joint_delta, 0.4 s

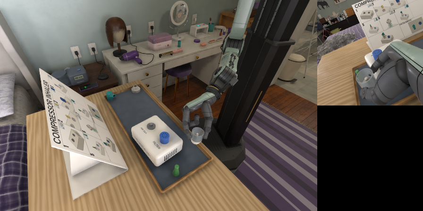R joints -55 -2 99 -29 -41 100, 455 466 107, 18 79 -59, 97 -23 -1, 19, tips 19 28 148, 20 81 150, 8 52 79, -13 49 71. Torso joints 778. Camera 659 808 574, -14 -74 -66, -98 19 0

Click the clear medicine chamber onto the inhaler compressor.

R608481565566475417486t504527492i505472491m500502497r500503497
